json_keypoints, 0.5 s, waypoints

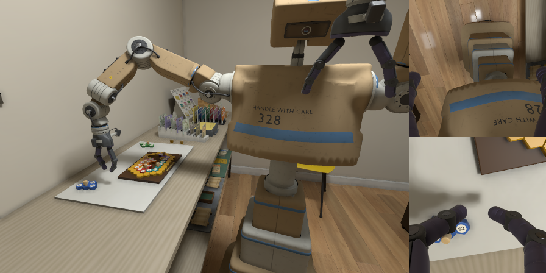R 230 -656 77, -1 1 -100, 11 99 1, 23, tips 0 -20 146, 0 20 146. L 271 85 411, 0 0 -100, 0 -100 0, 126, tips 0 75 146, 0 -74 147. Base. Camera 771 -41 455, -89 -33 -33, -35 94 0
{"right": {"points": [231.4, -656.9, 197.3, 227.8, -677.4, 77.2, 232.7, -634.4, 77.5], "thumb": [0.0, -20.2, 145.7], "index": [0.0, 19.7, 146.5]}, "left": {"points": [271.2, 84.9, 531.0, 271.2, 11.9, 410.9, 271.2, 158.0, 411.0], "thumb": [0.0, 74.5, 146.0], "index": [0.0, -74.0, 146.6]}, "base": [0.0, 0.0, 0.000]}

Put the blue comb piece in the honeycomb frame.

{"right": {"points": [291.6, -712.4, 192.4, 291.9, -734.1, 72.4, 290.4, -691.2, 72.4], "thumb": [0.0, -20.3, 145.7], "index": [0.0, 18.9, 146.4]}, "left": {"points": [271.5, 84.8, 531.2, 271.4, 11.8, 411.1, 271.4, 157.9, 411.2]}}
